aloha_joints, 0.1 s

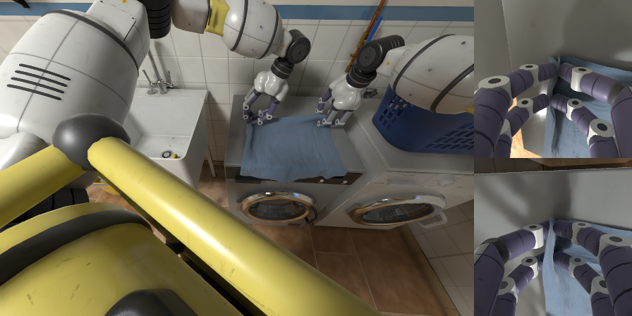R joints 99 5 -100 58 -84 72 23, 929 31 892, 25 15 -96, -83 -48 -29, 0, tips 29 -8 235, 29 13 234, -29 12 235, -29 -11 235. L joints 115 23 -126 80 -67 93 -15, 741 346 890, -20 33 -92, 46 -80 -38, 0, tips 29 20 233, 29 -5 233, -29 -17 234, -29 8 234. Torso joints 536. Camera 134 41 1394, 52 34 -78, 55 -84 0
[2.010, 0.406, -2.198, 1.398, -1.166, 1.625, -0.256, 0.00, 0.029, 0.020, 0.233, 0.029, -0.005, 0.233, -0.029, -0.017, 0.234, -0.029, 0.008, 0.234, 1.732, 0.090, -1.740, 1.008, -1.458, 1.252, 0.393, 0.00, 0.029, -0.008, 0.235, 0.029, 0.013, 0.234, -0.029, 0.012, 0.235, -0.029, -0.011, 0.235, 0.536]

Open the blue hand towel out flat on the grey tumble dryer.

[2.002, 0.454, -2.182, 1.374, -1.196, 1.573, -0.310, 0.00, 0.029, -0.001, 0.223, 0.029, 0.026, 0.215, -0.029, 0.018, 0.217, -0.029, -0.027, 0.214, 1.717, 0.060, -1.740, 0.953, -1.497, 1.187, 0.389, 0.00, 0.029, 0.019, 0.220, 0.029, -0.025, 0.214, -0.029, -0.026, 0.214, -0.029, 0.027, 0.214, 0.536]
